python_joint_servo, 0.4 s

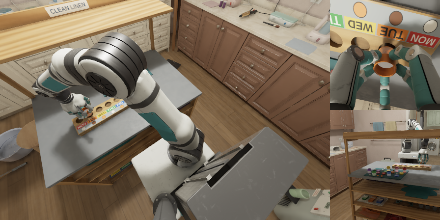R joints -35 26 96 -10 52 -10, 553 308 80, 16 -6 -99, 63 78 6, 34, tips 0 -23 146, 24 -7 146, 15 21 146, -15 21 146, -23 -8 146. Torso joints 585. Base. Camera -2 149 676, 43 -30 -85, -58 -82 0
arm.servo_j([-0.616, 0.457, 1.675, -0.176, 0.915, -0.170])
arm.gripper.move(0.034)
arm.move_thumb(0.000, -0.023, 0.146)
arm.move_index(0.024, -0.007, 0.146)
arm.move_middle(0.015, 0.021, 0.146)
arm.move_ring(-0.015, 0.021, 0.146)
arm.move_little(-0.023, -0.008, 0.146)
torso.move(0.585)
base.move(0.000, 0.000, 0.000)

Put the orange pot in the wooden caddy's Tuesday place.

arm.servo_j([-0.613, 0.475, 1.686, -0.169, 0.890, -0.174])
arm.gripper.move(0.019)
arm.move_thumb(0.000, -0.014, 0.142)
arm.move_index(0.012, -0.003, 0.141)
arm.move_middle(0.007, 0.010, 0.140)
arm.move_ring(-0.009, 0.010, 0.141)
arm.move_little(-0.012, -0.004, 0.141)
